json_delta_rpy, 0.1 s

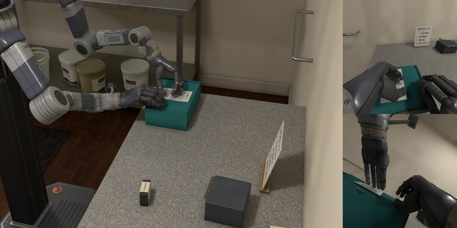R 529 2 93, 87 18 -46, 46 1 89, 10, tips 16 37 123, 21 61 126, 4 62 125, -13 63 121, -28 64 110. L 544 67 102, 13 -57 -81, -99 -17 -3, 20, tips 15 -29 124, 21 -64 125, 4 -64 125, -12 -89 125, -28 -67 109. Base. Camera 949 -1370 1031, -22 79 -57, 96 26 0

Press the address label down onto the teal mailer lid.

{"right": {"grip": 0.29, "thumb": {"thumb_x": -0.6, "thumb_y": -1.6, "thumb_z": 0.8}}, "left": {"position": {"x": -9.3, "y": -0.3, "z": 0.4}, "grip": 0.20, "ring": {"ring_x": 0.1, "ring_y": 4.1, "ring_z": -0.2}}}
